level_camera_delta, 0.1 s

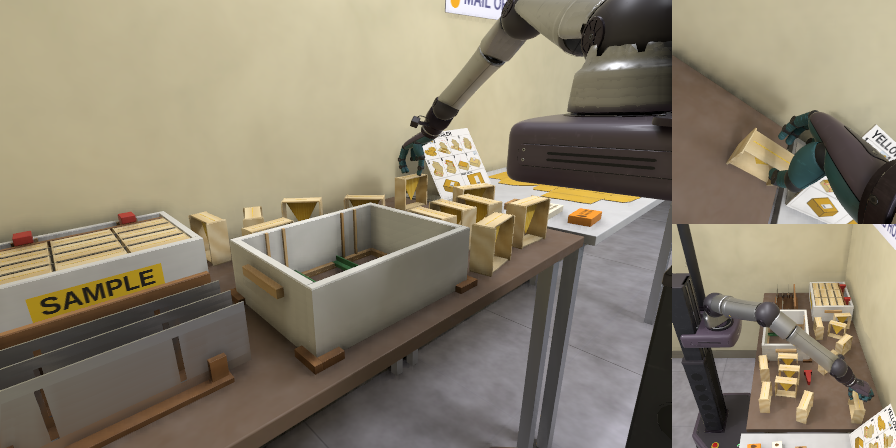R 245 238 1285, -2 100 2, -59 -3 81, 47, tips 15 15 124, 24 77 125, 6 77 125, -10 41 66, -21 40 59. Base. Camera 1145, -1 31 95, 100 5 0

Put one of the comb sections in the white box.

R498513500500501500499t500500500i500500500m500500500l500500499
